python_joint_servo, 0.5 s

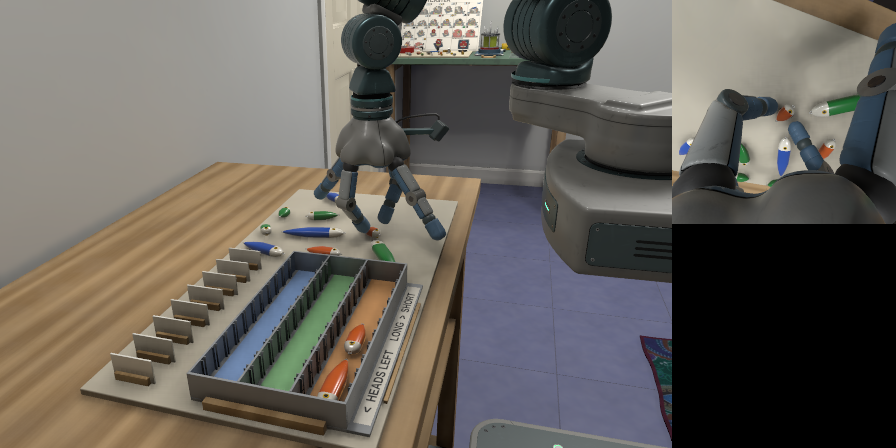R joints 45 -75 20 135 0 26 -30, 418 22 37, 0 0 -100, 50 87 -1, 26, tips 0 -24 157, 121 0 141, 0 21 156, -122 0 140. Torso joints 572. Base. Camera 235 796 370, 28 -88 -39, -96 -29 -4
arm.servo_j([0.782, -1.305, 0.345, 2.349, 0.000, 0.453, -0.525])
arm.gripper.move(0.026)
arm.move_thumb(0.000, -0.024, 0.157)
arm.move_index(0.121, 0.000, 0.141)
arm.move_middle(0.000, 0.021, 0.156)
arm.move_ring(-0.122, 0.000, 0.140)
torso.move(0.572)
base.move(0.000, 0.000, 0.000)

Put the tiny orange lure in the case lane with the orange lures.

arm.servo_j([0.769, -1.299, 0.384, 2.350, -0.001, 0.412, -0.519])
arm.gripper.move(0.018)
arm.move_thumb(0.000, -0.019, 0.157)
arm.move_index(0.124, 0.000, 0.138)
arm.move_middle(0.000, 0.018, 0.157)
arm.move_ring(-0.124, 0.000, 0.138)
